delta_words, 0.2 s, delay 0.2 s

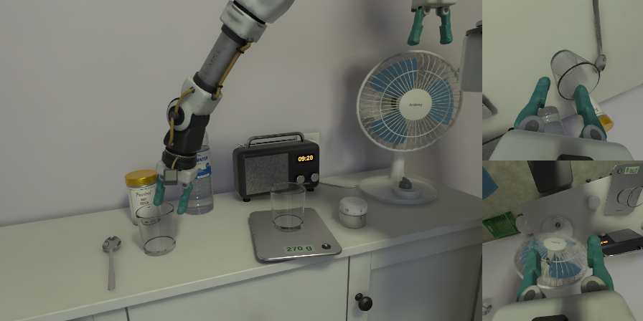R 412 -55 717, 0 100 0, -96 0 -28, 72. L -162 250 609, -30 95 7, -92 -31 23, 38. Camera 360, -1 26 96, 100 5 0

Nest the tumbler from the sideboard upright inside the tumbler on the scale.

R right 0 tipaway 0 L down 39 near 1 tipaway 0
